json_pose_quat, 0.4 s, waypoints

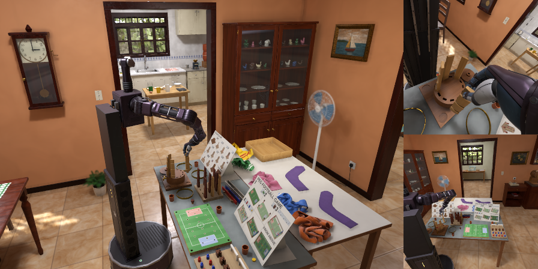R 363 -199 247, -26 -6 -96, -15 99 -2, 3, tips 15 33 104, 18 50 104, 4 48 102, -9 34 56, -18 33 50. Base. Camera -534 -1723 1127, 52 77 -38, 82 -57 -2
{"arm": {"position": [0.363, -0.199, 0.247], "rotation": [0.133, 0.074, -0.988, 0.019], "gripper": 0.003, "thumb": [0.015, 0.033, 0.104], "index": [0.018, 0.050, 0.104], "middle": [0.004, 0.048, 0.102], "ring": [-0.009, 0.034, 0.056], "little": [-0.018, 0.033, 0.050]}, "base": [0.000, 0.000, 0.000]}

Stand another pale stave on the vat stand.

{"arm": {"position": [0.314, -0.182, 0.239], "rotation": [0.133, 0.183, -0.973, 0.035], "gripper": 0.000, "thumb": [0.015, 0.047, 0.099], "index": [0.018, 0.042, 0.102], "middle": [0.004, 0.042, 0.099], "little": [-0.018, 0.033, 0.051]}, "base": [0.000, 0.000, 0.001]}
